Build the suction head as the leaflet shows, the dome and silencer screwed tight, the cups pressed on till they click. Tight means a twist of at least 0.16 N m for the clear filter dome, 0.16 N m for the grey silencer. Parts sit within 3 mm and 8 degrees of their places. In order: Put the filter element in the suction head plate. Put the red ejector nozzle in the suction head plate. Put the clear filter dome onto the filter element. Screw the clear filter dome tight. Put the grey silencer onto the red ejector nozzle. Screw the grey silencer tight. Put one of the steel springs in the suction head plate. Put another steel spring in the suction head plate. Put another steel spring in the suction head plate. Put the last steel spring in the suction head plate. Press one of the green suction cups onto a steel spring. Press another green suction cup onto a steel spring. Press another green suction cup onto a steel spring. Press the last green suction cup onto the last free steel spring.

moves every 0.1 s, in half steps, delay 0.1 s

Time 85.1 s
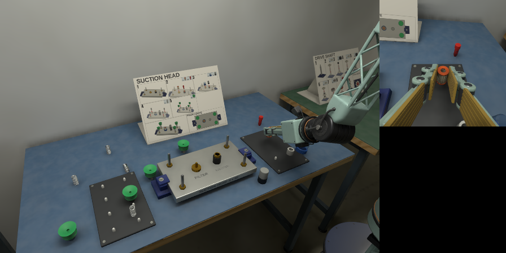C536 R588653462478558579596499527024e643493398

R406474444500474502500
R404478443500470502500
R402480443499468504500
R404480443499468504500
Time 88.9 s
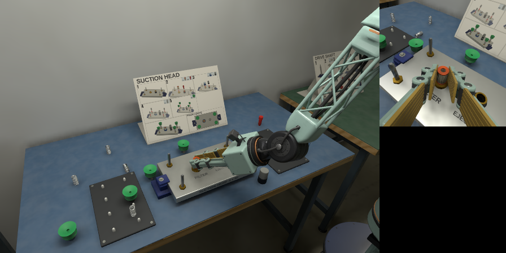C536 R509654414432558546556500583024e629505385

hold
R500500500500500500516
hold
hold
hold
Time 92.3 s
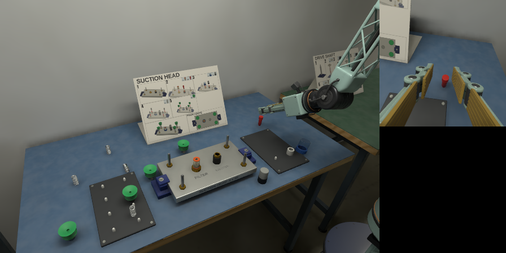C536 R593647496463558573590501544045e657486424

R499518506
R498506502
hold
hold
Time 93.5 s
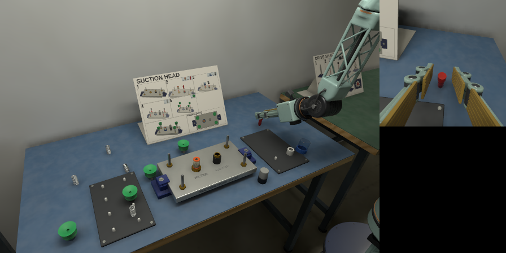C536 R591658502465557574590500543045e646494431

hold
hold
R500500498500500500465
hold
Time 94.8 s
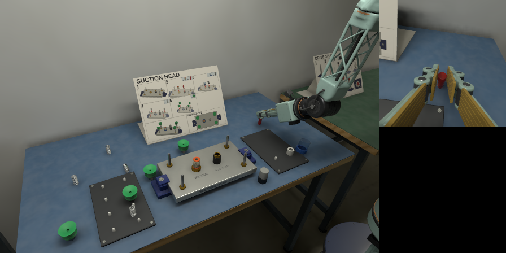C536 R591655502464557574590500543019e649492430

R458438447500494500500
R442446427500490498500
R436456418500484500500
R431466415500478502500
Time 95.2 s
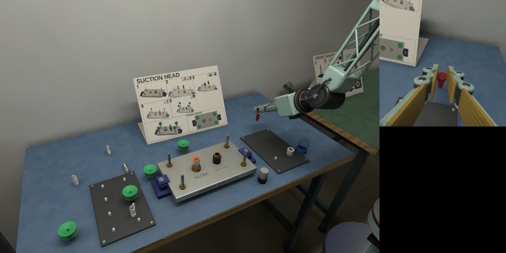C536 R580643489460557571587499549019e657485419

R431470413500476502500
R431470413498476500500
R429470414498476500500
R429470414498474502500
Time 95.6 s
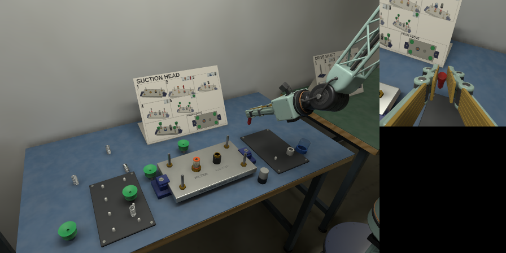C536 R566637470450557565579498562019e660483409

R429470414498474502500
R431470413498474502500
R431470413498474500500
R429472414496474503500
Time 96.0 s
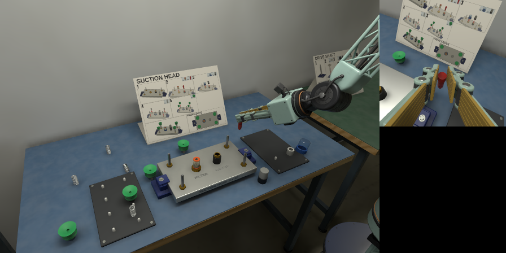C536 R553631454441557557569498572019e662481404

R431472413496474503500
R429478412498476502500
R429488412498478502500
R436516420498482502500
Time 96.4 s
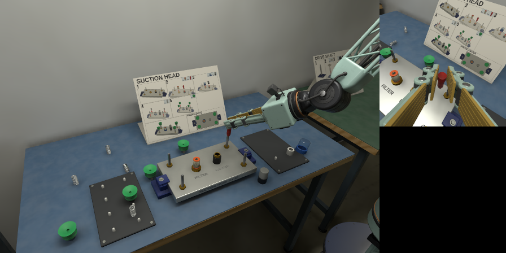C536 R538626436433558547557499582019e663481399

R447538435498486502500
R466548461
R487546484
R500528498
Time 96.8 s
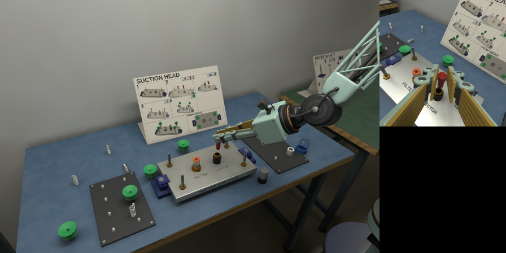C536 R529634424430557543552499585019e654486394

R501512504
hold
hold
R498506500
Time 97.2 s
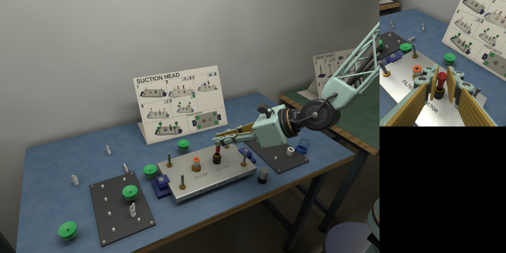C536 R529636424429557542551500586019e652488394

R498510500
R498512500
R500512500
R502518500
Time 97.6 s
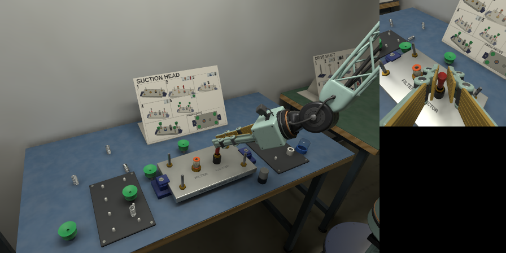C536 R529638424430557542551500586019e650488394

R500526500
R500530500
R500532500500500498500
R500526500
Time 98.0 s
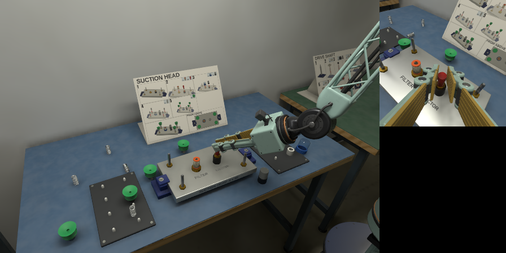C536 R529644424430557542551500586019e645492393

R500520500
R502516500
R500514500
R500508500
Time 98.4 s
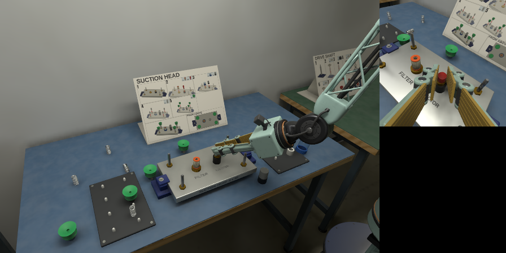C536 R529648424430558542551500586019e643493393

hold
hold
R500502500500500500517
hold
hold
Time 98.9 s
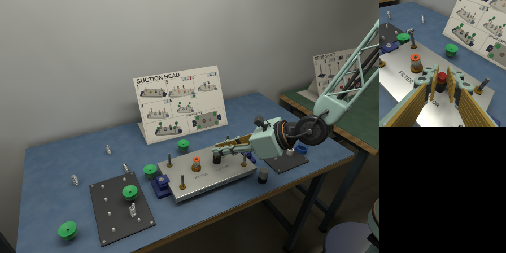C536 R529648424430558542551500586020e642494393

hold
hold
hold
R502496500
R511480494
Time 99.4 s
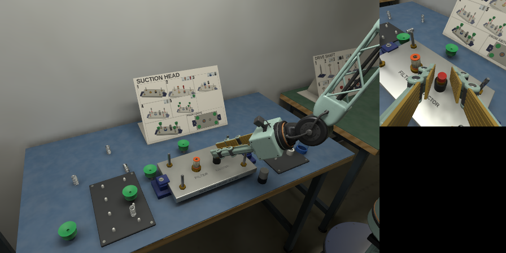C536 R529648424430558542551500586036e642494393

R524462489500500500535
R549450491498504498500
R569450499495510495500
R584466513490518488500
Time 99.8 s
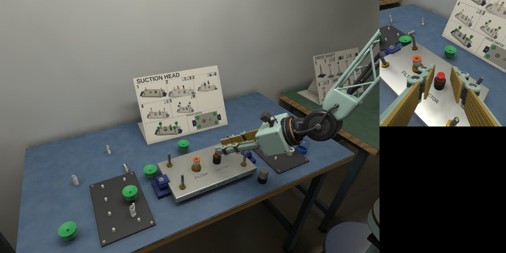C536 R536640423431558542553500585050e654486392

R584486523487524482500
R578500528484530481500
R570504526482532481500
R564506525480532481500
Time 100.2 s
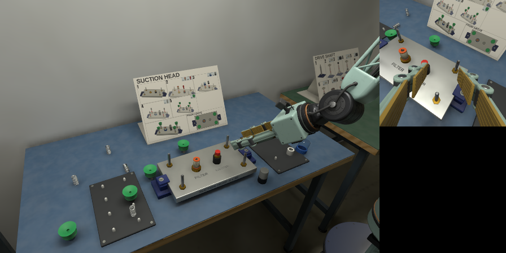C536 R553637427444569546566503575071e666480394

R562508525478532482500
R566506524477532484500
R568508526475532484500
R570508528475534484500
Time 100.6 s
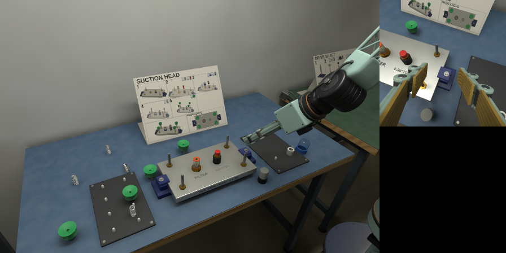C536 R567638432462581545581506558071e673476398

R573508529471536485500
R577510530469538485500
R583510533465540488500
R590510534464542490500
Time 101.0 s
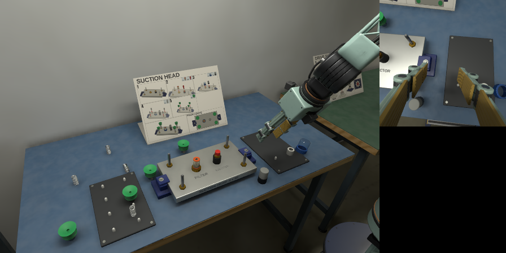C536 R582640438479592534594509534071e680474405

R592508536462540495500
R585506533463538497500
R583508531465538498500
R577510530467536500500
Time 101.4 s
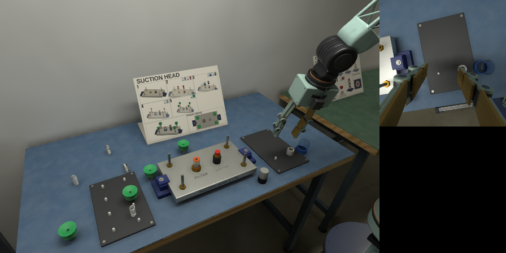C536 R599641444486598516599512508071e688471412

R577510530470532504500
R575512531472530505500
R579522532478524504500
R575536531484518503500
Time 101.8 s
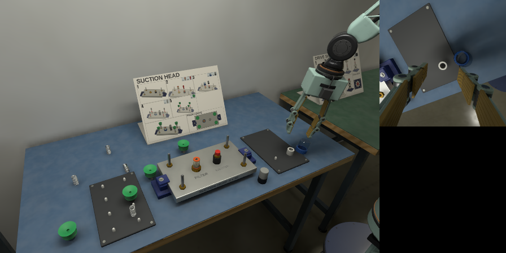C536 R615643450484599497597515481071e697469420

R550544519492510499500
R524540508
R504526501501502496500
hold
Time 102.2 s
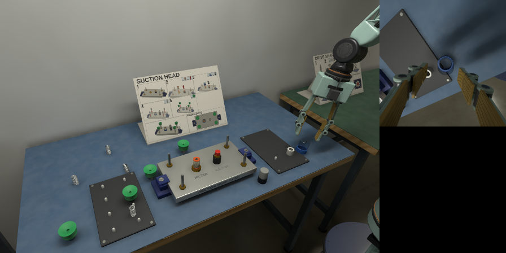C536 R626651455481598490594516471071e697470427

hold
R500502498
R500514498
R498528498
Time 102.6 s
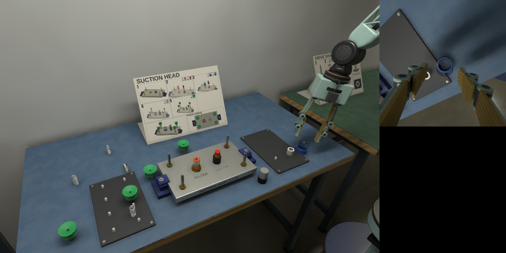C536 R626652455482598491594515471071e696471427

R497540496
R497544496
R495546497
R494544499
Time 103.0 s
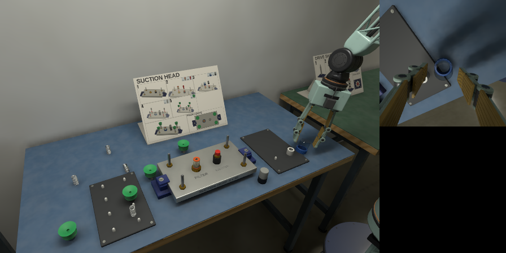C536 R626660454482598491595514471071e689474431

R498536498
R500524498
R500512498
hold
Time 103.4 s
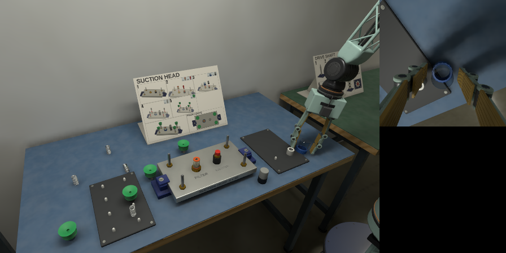C536 R625668454482598491595514471071e681477436

hold
R500498500500500500465
hold
hold
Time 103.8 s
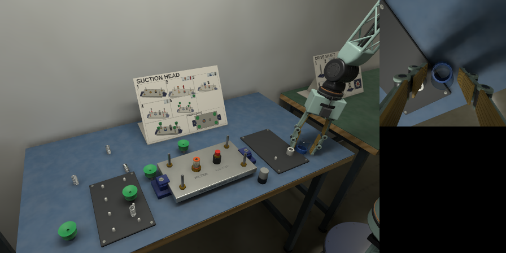C536 R625668454482598491595515471062e681477436

hold
hold
hold
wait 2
R498478498
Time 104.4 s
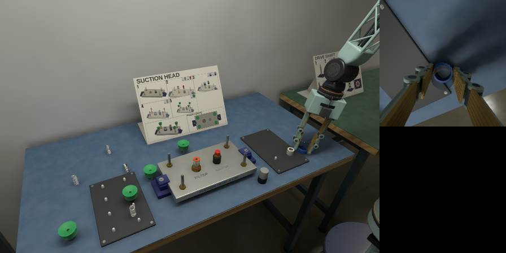C536 R625668454482598491595515471046e681477436

R489454496500498502500
R465438488502494500500
R435442480502490498500
R411452472501480496500
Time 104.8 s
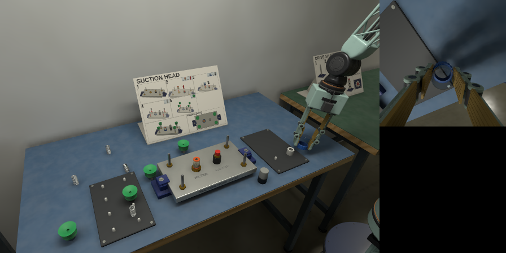C536 R620658452482598492595515473046e687474428

R398462466500472498500
R393470463500466498500
R393474463500462498500
R392474465500458500500
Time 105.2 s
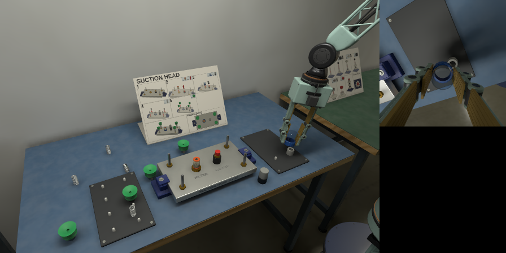C536 R602651446488599491599511491046e680475425

R392476465502458500500
R391476463502458500500
R391478463502458500500
R391476463502458502500
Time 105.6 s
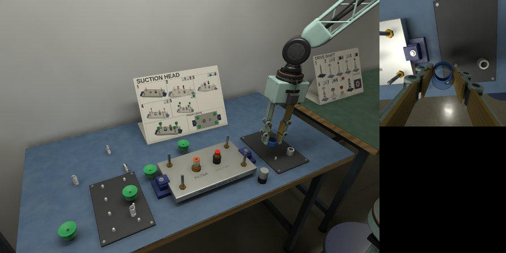C536 R580645439494599491597507521046e667481422

R391476463504460501500
R393476463504460501500
R392478465505458503500
R391478463505458503500
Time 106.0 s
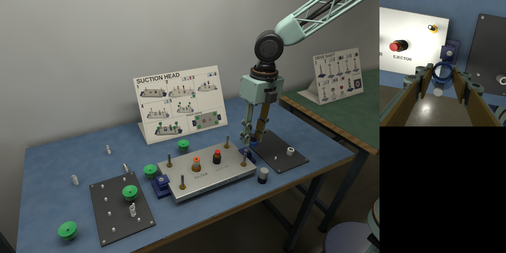C536 R555639431500600494585503552046e649490417

R391478463505458503500
R391478463505458503500
R392480465505458505500
R389488464505462505500
